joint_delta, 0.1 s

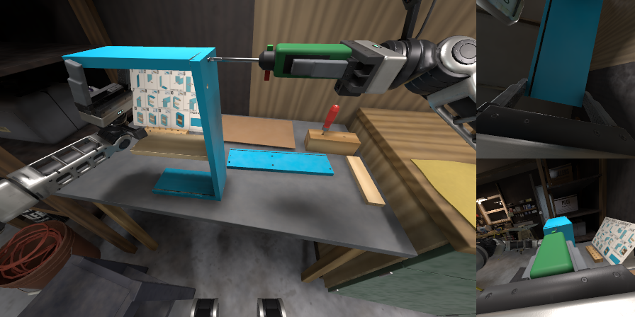R joints 56 58 -36 113 141 -46 130, 420 -99 393, 14 99 0, 99 -14 2, 42. L joints 49 50 -55 80 43 86 75, 476 266 382, -4 -39 92, 99 -13 -1, 105. Torso joints 385. Base. Head 0 44. Camera 122 0 461, 72 0 -70, 0 -100 0

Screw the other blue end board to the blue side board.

R509485483507487522518490 L505491497505486499495490 B500500500
